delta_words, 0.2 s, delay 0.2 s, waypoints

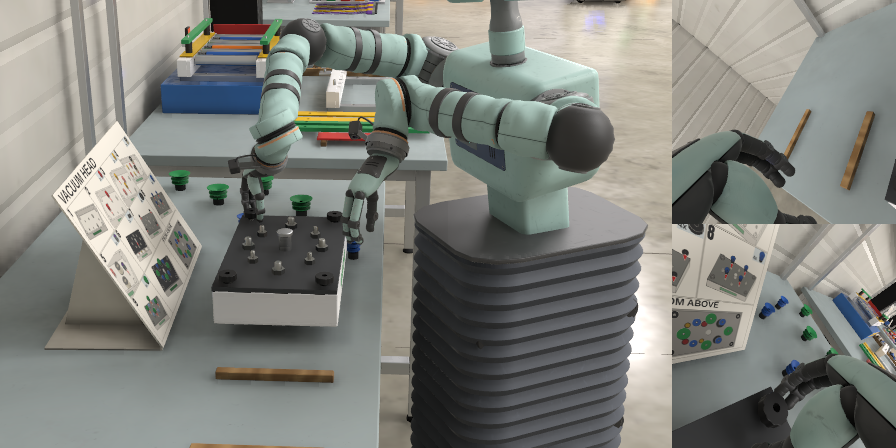R -151 626 1649, -1 100 0, -36 0 93, 43, tips 13 12 104, 21 69 105, 6 67 106. L 40 532 1318, 0 100 0, 47 0 88, 38, tips 13 -14 105, 20 -65 106, 5 -65 105. Base. Camera 750, 0 37 93, 100 0 0

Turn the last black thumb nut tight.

R right 23 near 6 cw 1 close 1t500500500i498496500m500500500 L left 1 down 1 near 1 tipaway 0 open 1t500500500i500500500m500499500 B500500500
